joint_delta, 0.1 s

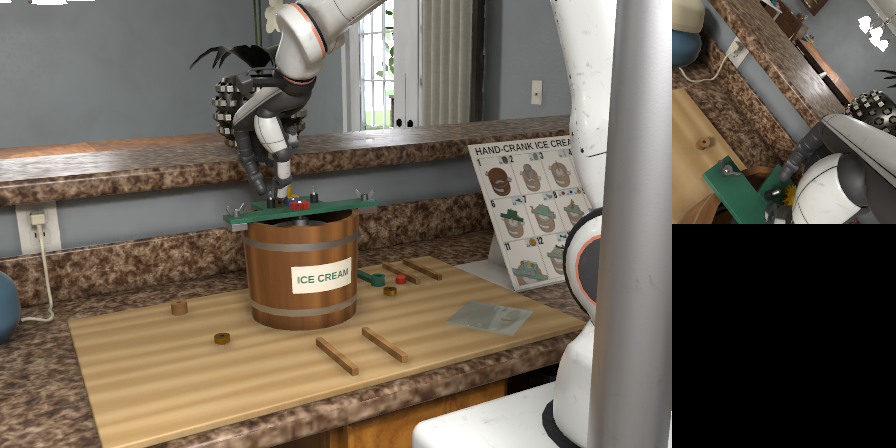R joints -14 10 101 -23 34 -1, 691 141 230, 10 -14 -99, 97 25 6, 17, tips 21 38 176, 22 95 178, 10 60 101, -14 58 89, -30 54 82. Torso joints 572. Base. Camera -346 516 430, 88 -42 -24, -44 -90 -3

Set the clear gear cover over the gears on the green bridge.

R482477497426548570523t500482500i500518500m499500502r500500503l501500502 B500500500
